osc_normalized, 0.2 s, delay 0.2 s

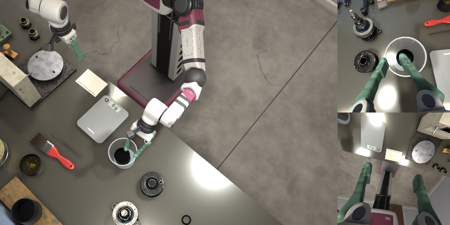R 527 18 1249, 0 0 -100, 0 -100 0, 100. L 622 401 1038, 65 2 -76, 12 -99 7, 28. Camera 849 693 2321, -32 -21 -92, -65 76 5

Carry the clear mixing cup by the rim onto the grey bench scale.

[0.000, -0.001, 0.000, 0.000, 0.000, 0.000, -1.00, 0.001, -0.001, 0.000, 0.000, 0.000, 0.000, 0.44]
